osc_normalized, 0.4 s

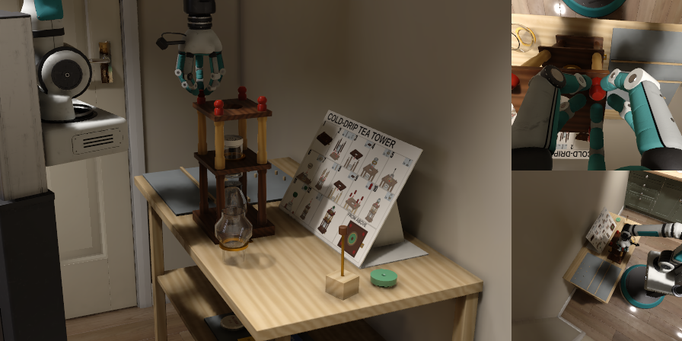R 390 -70 356, 0 1 -100, 92 40 0, 30, tips 0 -24 144, 21 -7 144, 13 18 145, -13 18 145, -22 -7 145. Base. Camera -581 -1522 715, 59 75 -31, 79 -62 0

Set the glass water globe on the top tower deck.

[-0.098, -0.272, 0.317, -0.002, -0.004, -0.108, 0.12, 0.000, -0.085, 0.008, 0.082, -0.027, 0.007, 0.052, 0.067, 0.007, -0.049, 0.067, 0.007, -0.075, -0.023, 0.007, 0.000, 0.000, 0.000]
